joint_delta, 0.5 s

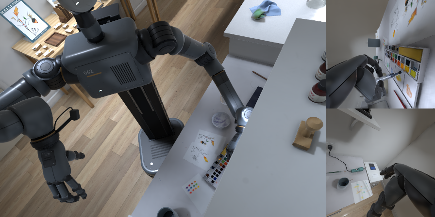R joints 76 69 -42 116 -107 94 -121, 494 -107 1258, 0 0 -100, 100 0 0, 96, tips 17 -13 122, 29 106 123, 6 107 125, -18 107 121. L joints -23 39 -2 75 -47 41 12, 437 427 800, 74 13 -66, -30 94 -15, 1, tips 18 -33 108, 25 -57 109, 6 -44 69, -13 -41 62. Torso joints 756. Base. Camera 710 230 1796, -56 -9 -82, 17 96 -22

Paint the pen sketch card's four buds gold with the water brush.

R500500500500500500500500 L502500498500500498501499t501497499i500502499m500500501r500500500 B500500500
